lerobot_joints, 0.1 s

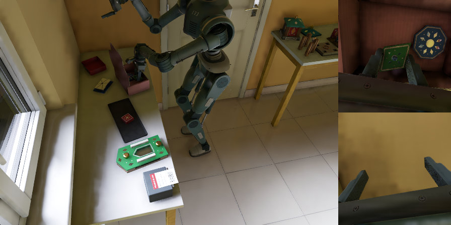R joints 44 17 -4 110 25 -73 -86, 625 -226 450, 95 22 -21, 20 5 98, 110. L joints 71 9 -99 83 59 -76 89, 471 -16 60, 23 3 -97, 14 -99 0, 44. Torso joints 443. Base. Camera 586 1310 1100, -17 -67 -73, -97 25 0
{"right_j1.pos": 44.4, "right_j2.pos": 16.9, "right_j3.pos": -4.4, "right_j4.pos": 110.0, "right_j5.pos": 25.1, "right_j6.pos": -73.0, "right_j7.pos": -86.4, "right_grip.pos": 100, "left_j1.pos": 71.5, "left_j2.pos": 8.9, "left_j3.pos": -98.7, "left_j4.pos": 83.1, "left_j5.pos": 58.9, "left_j6.pos": -76.2, "left_j7.pos": 88.9, "left_grip.pos": 40, "t1.pos": 442.7, "forward.pos": 0.0, "left.pos": 0.0, "turn_left.pos": 0.0}

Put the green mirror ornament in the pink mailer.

{"right_j1.pos": 44.5, "right_j2.pos": 16.9, "right_j3.pos": -4.4, "right_j4.pos": 109.9, "right_j5.pos": 25.2, "right_j6.pos": -73.1, "right_j7.pos": -86.4, "right_grip.pos": 100, "left_j1.pos": 69.6, "left_j2.pos": 7.8, "left_j3.pos": -101.3, "left_j4.pos": 79.9, "left_j5.pos": 57.6, "left_j6.pos": -72.5, "left_j7.pos": 88.9, "left_grip.pos": 33, "t1.pos": 441.9, "forward.pos": 0.0, "left.pos": -0.1, "turn_left.pos": 0.0}
